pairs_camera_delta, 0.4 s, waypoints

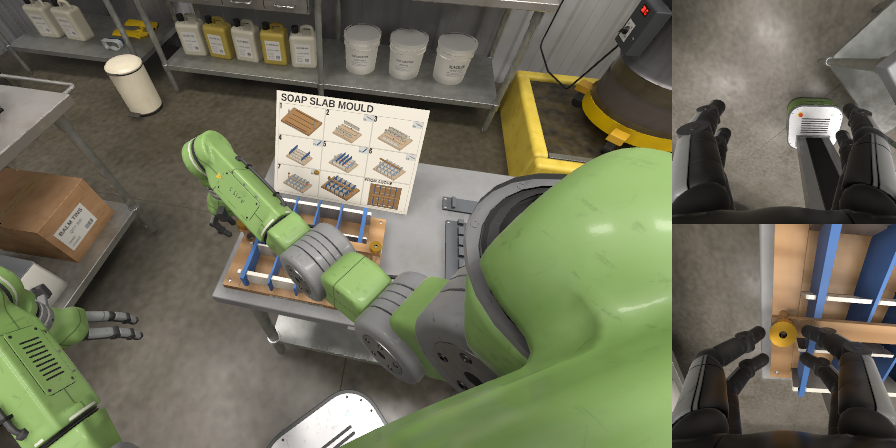R -245 11 820, -1 57 82, 99 9 -5, 40, tips 18 -28 146, 18 28 147, -18 27 147, -18 -27 146. L -468 241 617, 0 57 82, 84 -45 31, 126, tips 18 74 147, 18 -74 147, -18 -74 147, -18 74 147. Base. Head -33 55. Camera 773, 0 -57 -82

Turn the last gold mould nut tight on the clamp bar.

R: position x=+14 y=-5 z=+3 rotation rx=+0.1 ry=-28.0 rz=-41.2 grip=+1 thumb thumb_x=+0 thumb_y=+0 thumb_z=+0 index index_x=+0 index_y=+0 index_z=+0 middle middle_x=+0 middle_y=+0 middle_z=+0 ring ring_x=+0 ring_y=+0 ring_z=+0 | L: position x=+0 y=+0 z=+0 | base forward=+0 left=+0 turn_left=+0.0
